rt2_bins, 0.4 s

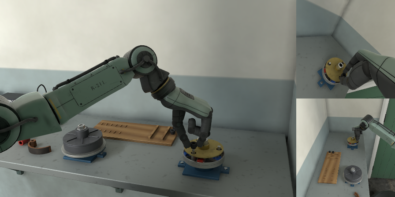R 389 -400 102, 0 -3 -100, 17 -99 3, 5, tips 19 39 149, 21 72 151, 8 54 78, -14 51 69. Base. Camera -351 -447 493, 92 20 -34, 20 -98 -5

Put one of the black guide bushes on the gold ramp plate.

0 127 128 117 123 127 128 255 128 128 128 128 128 128 128 128 128 128 128 128 128 128 128
